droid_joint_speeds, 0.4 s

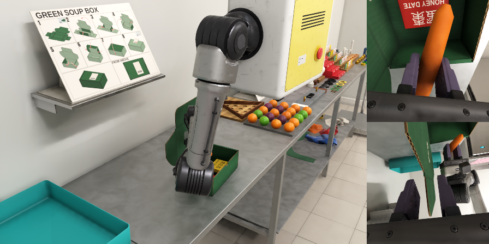R joints 52 60 -85 112 111 -44 -72, 381 -174 264, -13 75 -64, -99 -17 0, 30. L joints 1 14 -51 114 10 -104 138, 261 42 128, 0 0 -100, -99 11 0, 27. Torso joints 622. Base. Camera -441 942 763, 60 -70 -39, -76 -65 0

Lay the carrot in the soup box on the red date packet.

[0.00, -0.01, 0.00, 0.00, 0.00, 0.01, 0.00, 0.68, 0.09, -0.50, 0.08, -0.52, -0.24, 0.05, 0.47, 0.76, 0.000, 0.000, 0.000, 0.000]
